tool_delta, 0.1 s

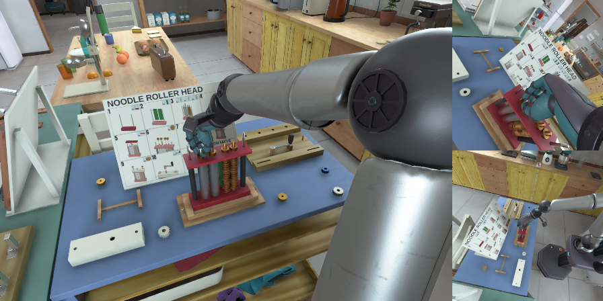R -78 431 554, -2 100 5, -70 -5 71, 7, tips 15 37 122, 21 59 124, 4 59 123, -12 57 122, -27 59 110. Base. Camera 645, -2 61 79, 100 3 0

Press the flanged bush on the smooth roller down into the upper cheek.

R500502465501500500538t500477502i500520501m500517502r500517500l500517500 B500500500
